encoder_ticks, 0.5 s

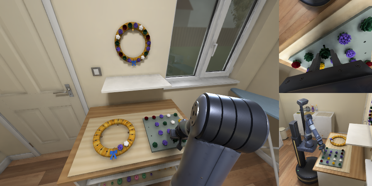R joints 33 19 116 14 26 -28, 390 -185 79, 33 -9 -94, 27 96 0, 34. Torso joints 420. Base. Head -10 30. Camera 30 137 691, 85 -15 -50, -17 -98 0
2421,2264,3373,2203,2345,1728,34,420,0,0,2048,1934,2389

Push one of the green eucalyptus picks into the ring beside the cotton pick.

2263,2148,3357,2072,2461,1997,25,420,0,0,2048,1934,2390
